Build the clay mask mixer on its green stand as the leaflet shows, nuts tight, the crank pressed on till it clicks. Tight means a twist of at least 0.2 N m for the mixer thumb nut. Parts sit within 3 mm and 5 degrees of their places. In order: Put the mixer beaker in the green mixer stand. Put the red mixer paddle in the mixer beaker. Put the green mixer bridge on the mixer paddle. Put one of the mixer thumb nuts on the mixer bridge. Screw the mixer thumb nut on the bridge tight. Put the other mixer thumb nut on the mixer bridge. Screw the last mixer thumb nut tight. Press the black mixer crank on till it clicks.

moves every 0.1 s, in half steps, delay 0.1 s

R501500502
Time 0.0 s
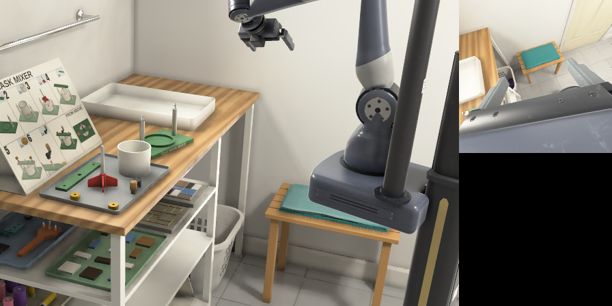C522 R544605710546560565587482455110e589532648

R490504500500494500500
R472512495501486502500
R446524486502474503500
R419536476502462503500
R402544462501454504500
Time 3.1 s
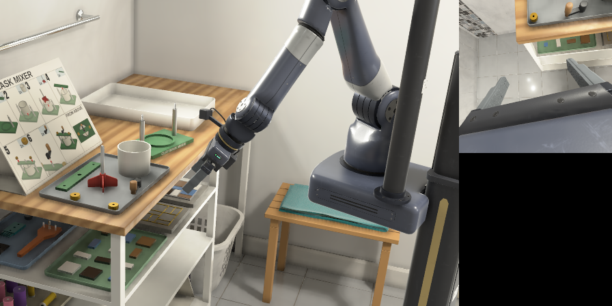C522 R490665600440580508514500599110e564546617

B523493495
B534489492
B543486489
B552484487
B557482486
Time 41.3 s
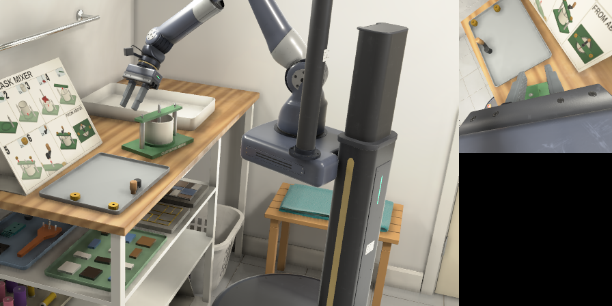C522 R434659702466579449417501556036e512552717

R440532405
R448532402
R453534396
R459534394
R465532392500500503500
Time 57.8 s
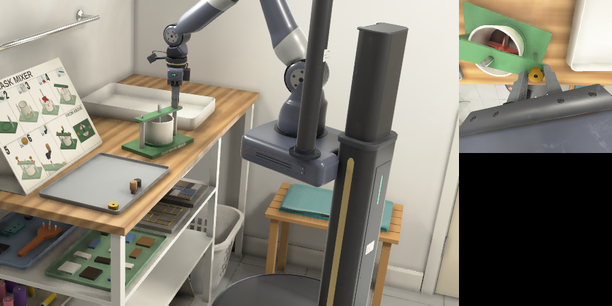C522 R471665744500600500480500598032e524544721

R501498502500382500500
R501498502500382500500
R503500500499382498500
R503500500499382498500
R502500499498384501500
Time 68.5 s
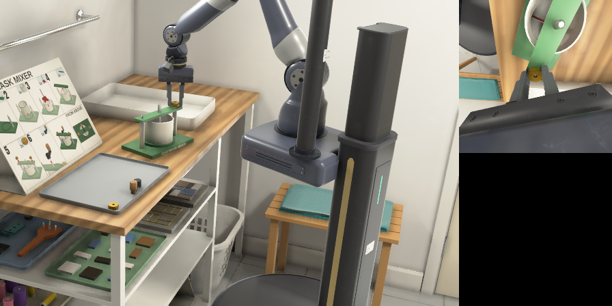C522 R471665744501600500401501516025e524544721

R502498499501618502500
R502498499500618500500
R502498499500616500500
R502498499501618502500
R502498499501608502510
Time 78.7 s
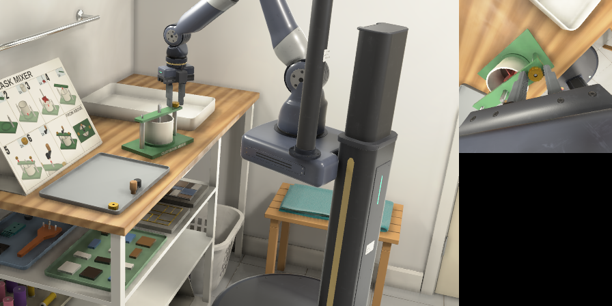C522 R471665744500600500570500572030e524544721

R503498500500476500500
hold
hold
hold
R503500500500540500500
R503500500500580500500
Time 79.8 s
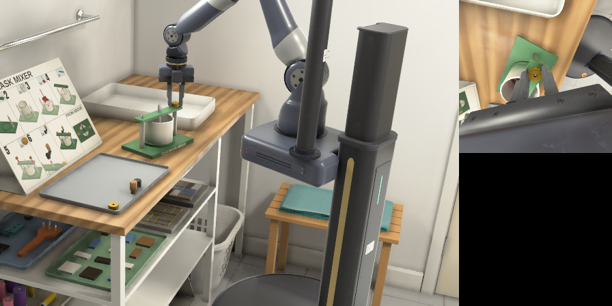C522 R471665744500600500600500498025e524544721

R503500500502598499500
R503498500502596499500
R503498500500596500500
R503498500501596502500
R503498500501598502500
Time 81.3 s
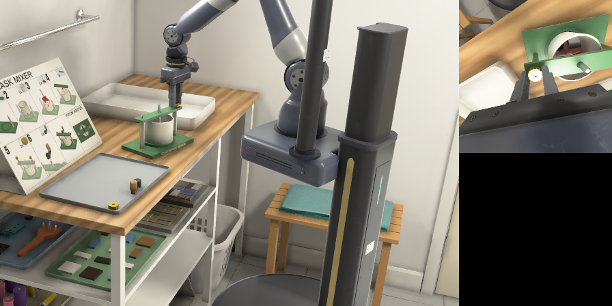C522 R471665744500600500445500416025e524544721

R503498500502544499500
R503498500502544499500
R503498500500544500500
R503498500500544500500
R503498500500544500500
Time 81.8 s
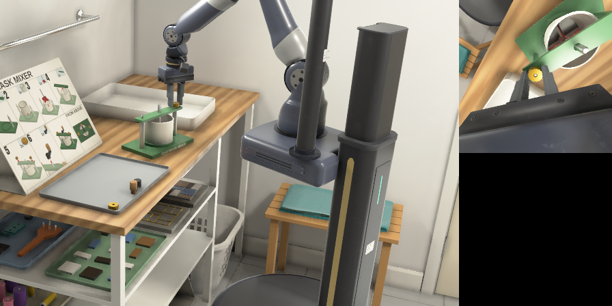C522 R471665744500600500416500445025e524544721

R503498500501544502500
R503498500501532502500
R503498500500520500500
R503498500500516500500
R503498500500516500500
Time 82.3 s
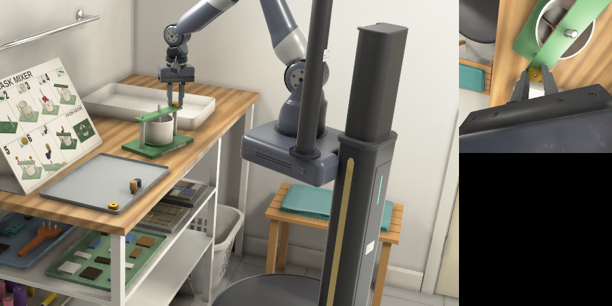C522 R471665744500600500404500472025e525544721

R503498500500516500500
R503498500500516500500
R503498500500496500500
hold
hold
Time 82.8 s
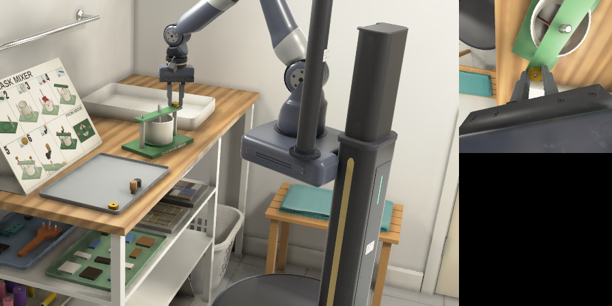C522 R471665744500600500402500478025e525544721

hold
hold
R503498500500514500500
R503498500500528500500
R503498500500524500500
hold
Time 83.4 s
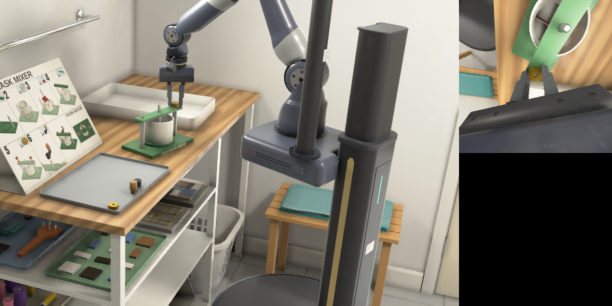C522 R471665744500600500401500489025e525544721

hold
R503498500500502500511
hold
hold
hold
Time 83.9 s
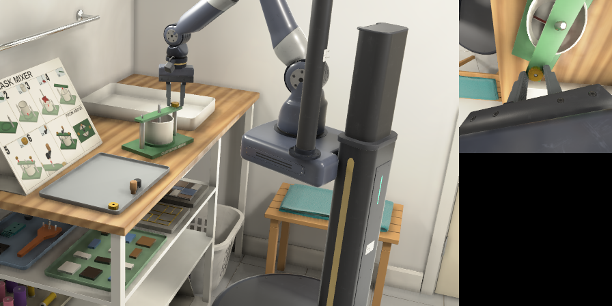C522 R471665744500600500400500491036e525544721

hold
hold
R502482499
R500464500503496500500
R494456502509480499500
R485462503515464497496
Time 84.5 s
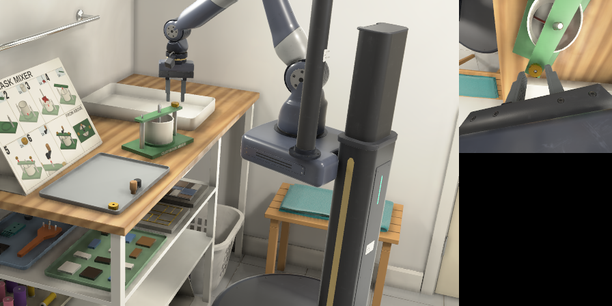C522 R470659744500600503401501485036e528542719

R478476501519452496500
R474492498521446495500
R472502498521446495500
R468506496521448495500
R468506493521446495500
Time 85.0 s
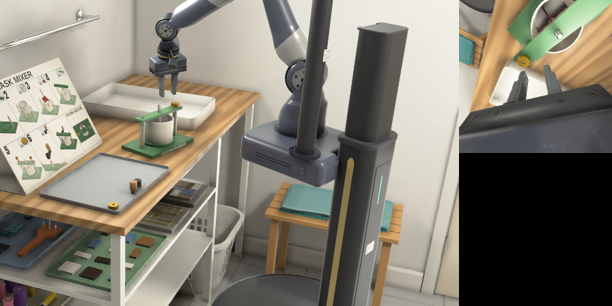C522 R463656744499598522419512442032e525543714

R466506490521446495500
R464506487521446495500
R461506483521446495500
R462504481520446493500
R459504477521446492500
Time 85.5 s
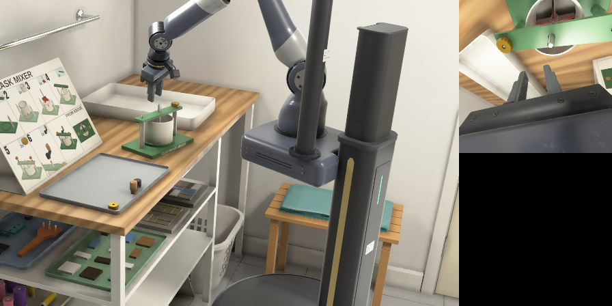C522 R452658740489592537459530414032e519545709

R459504473521448492500
R458502468520448493500
R459502466520446493500
R461504462520446493500
R460502457521446492500
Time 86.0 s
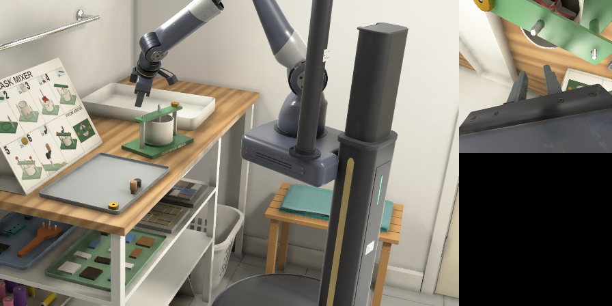C522 R440660731474585545508549413032e514548703

R460502454521446492500
R461504449521446492500
R464504445521448492500
R466504441521448492500
R466504438521446492500
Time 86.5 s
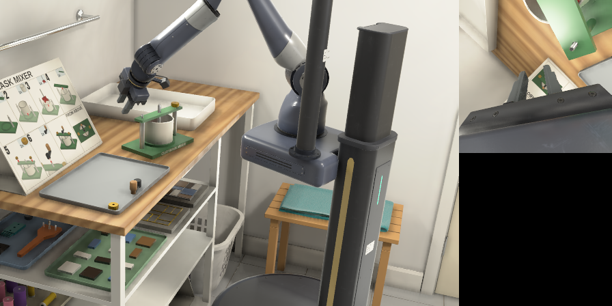C522 R429661716457578545551562440032e511552696

R469504436523448494500
R472506432523448494500
R474506428523446494500
R478506427523448494500
R482508422523448494500
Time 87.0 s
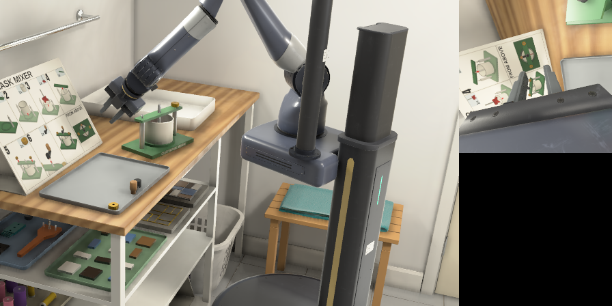C522 R422663697442573536574566487032e509555688

R485510420525446494500
R488510418525448494500
R491512418524448495500
R496514417524448495500
R502514416525448497500
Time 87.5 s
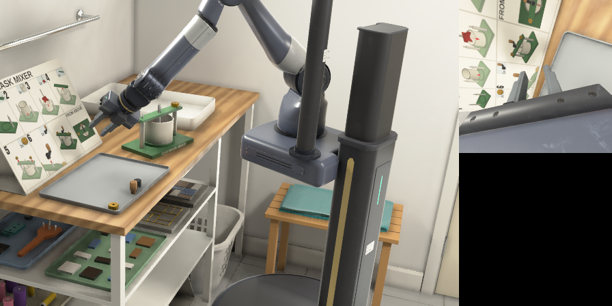C522 R418667674431570520571559539032e507558680

R506514415525448497500
R509516413527448496500
R512516413525448497500
R518518414526448499500
R523520415526448499500
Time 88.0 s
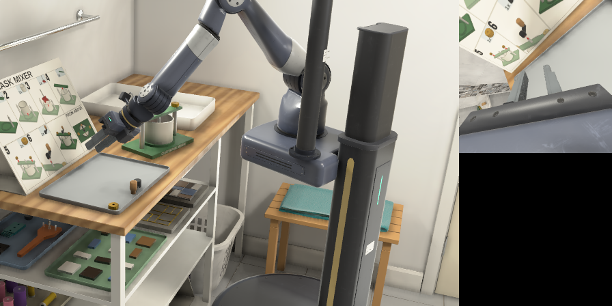C522 R421672651427569502542541581032e508562671

R526520416524448500500
R530522415524448500500
R534522417524448500500
R538522419526448502500
R542524424526448502500
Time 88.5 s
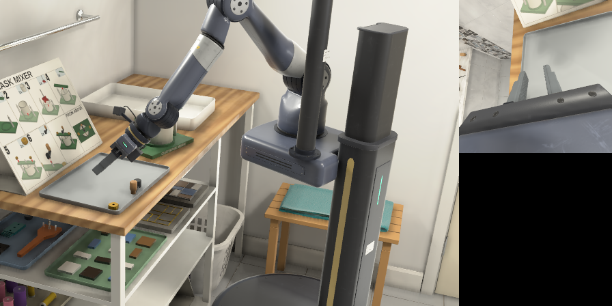C522 R430678628431570484497519598032e509565662

R545524429526450502500
R544522434524454503500
R536518450517464503500
R524512468510476500500
R512504486504488499500
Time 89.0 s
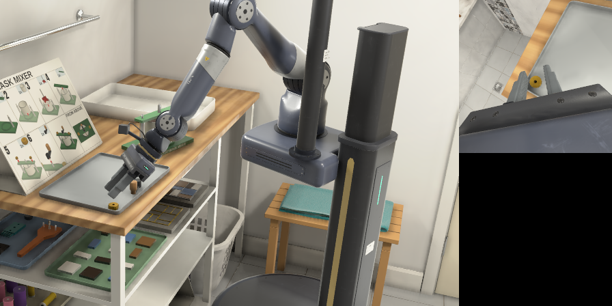C522 R440684612438573473460500592032e511568656

hold
hold
hold
hold
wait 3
R501512502
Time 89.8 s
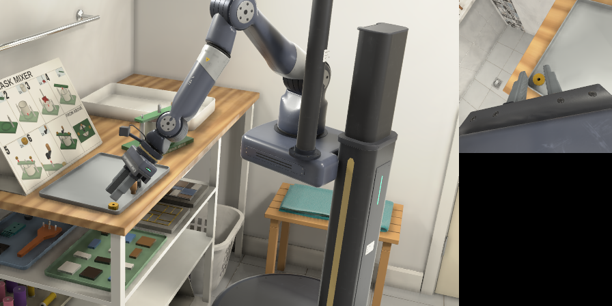C522 R440684612438574472459500591032e511568656

R501524502498500501500
R502526503
R501518504
R499512506
R500508507
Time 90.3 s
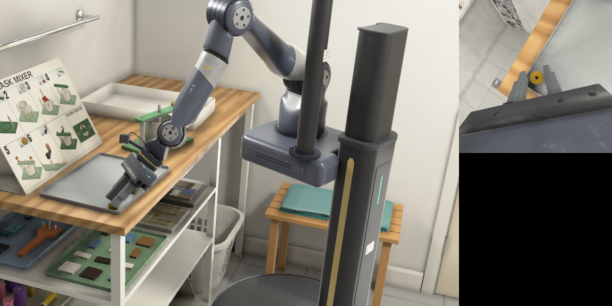C522 R440690612438573472459500591032e509572654

R499504508
R497502510
R497506510
R500508507
R501506504
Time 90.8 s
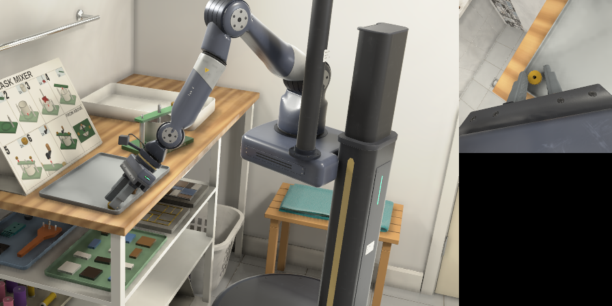C522 R439691614438573472459500591032e508573655

hold
hold
R501498502500498500481
hold
hold
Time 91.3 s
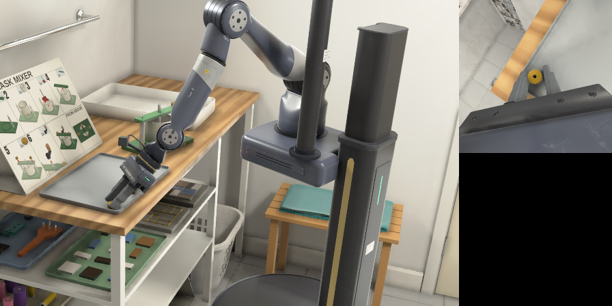C522 R439692614438573471458500591025e507574655

hold
hold
hold
R494492516501504502500
R488482535500510503500
R480468558498514501500
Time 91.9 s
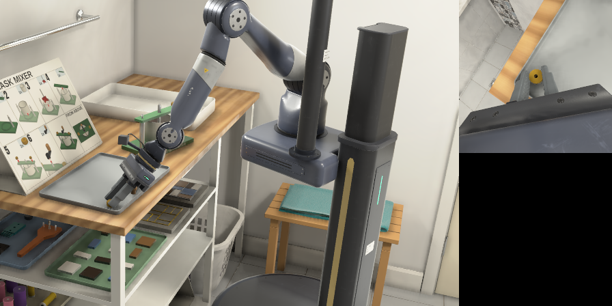C522 R438690618437573474461500592024e507572657

R475458579498520501500
R473454597500524503500
R476452608501526502500
R480450614501528502500
R487450617500528503500
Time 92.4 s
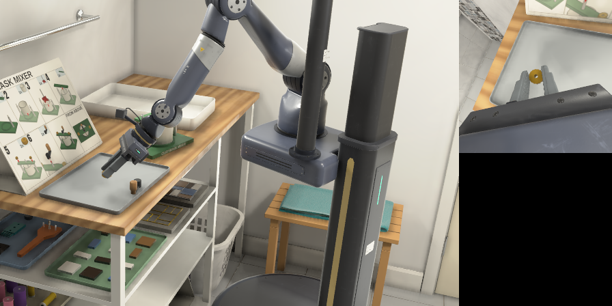C522 R431678643431572488482500598024e508562670

R495452618501528502500
R503454618500528500500
R510456618500530500500
R515458619500530500500
R524458618502530499500
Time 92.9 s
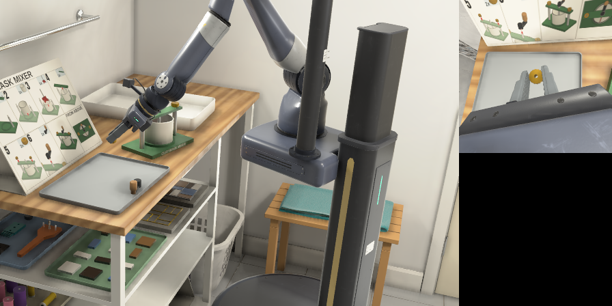C522 R431665675430571506509501600024e514551685

R532462615502530499500
R539464614500530497500
R544466611500530497500
R549472600499528498500
R547484584499524498500
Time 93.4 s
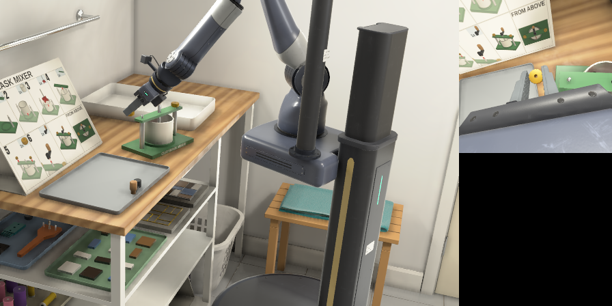C522 R441656704435573524535501594024e525542696

R533500557500516497500
R519510531502510499500
R509510513
hold
hold
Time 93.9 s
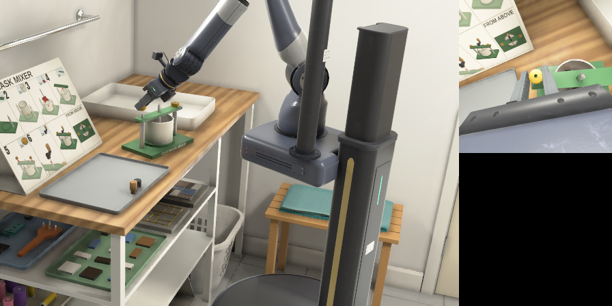C522 R446657713438573529543500590024e525541699

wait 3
R503502500
R504506499
R504508499
R503508498
R503510498
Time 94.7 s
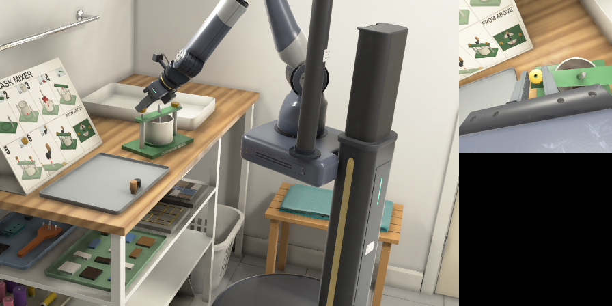C522 R446659712438573529543500590024e524542698

R503510500
R503510500
R501508502498500501500
R501508502
R501508502
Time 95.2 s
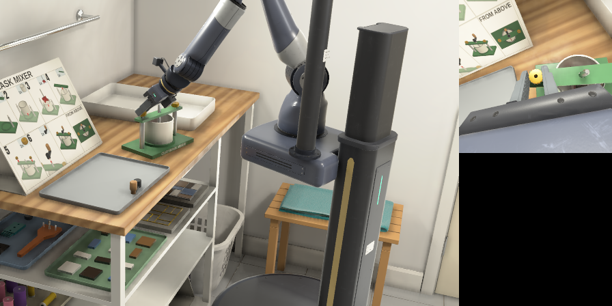C522 R447662712438573529543501590024e521544698

R503510500
R503498500
hold
hold
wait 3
R501498502500500500513
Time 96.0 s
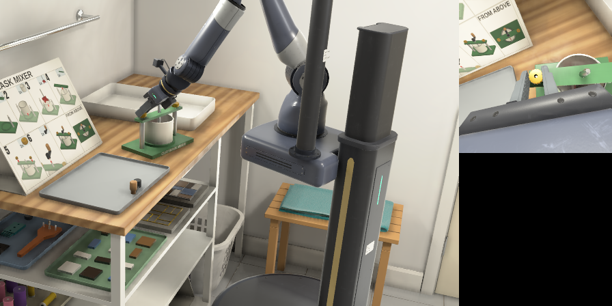C522 R447663712438573529543500590024e521544698

hold
R503500500
hold
R503498500499500498500
R504498502497500492500
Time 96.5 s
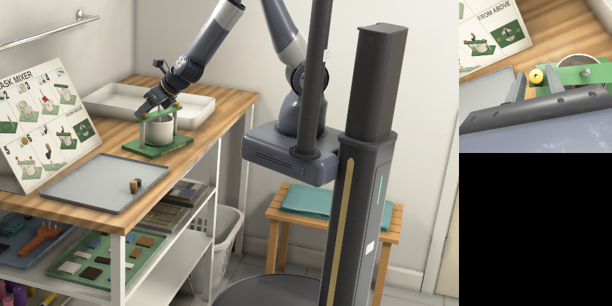C522 R447663712438573529543500590037e521544698

R504500502493500483500
R504500502491500480500
R503498500491498480500
R504500499491498480500
R504500499492498481500
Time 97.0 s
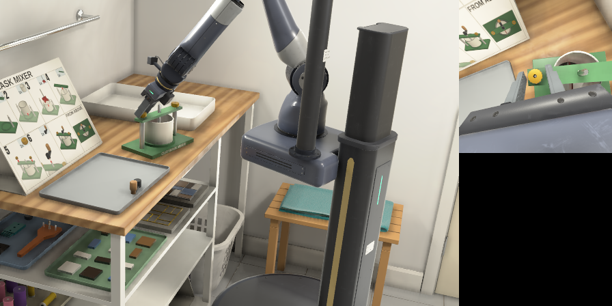C522 R447662712450583524542500591037e523543700

R504500499491498480500
R506500501489496474500
R506502498483496466500
R507502495481494459500
R507502495480490455500
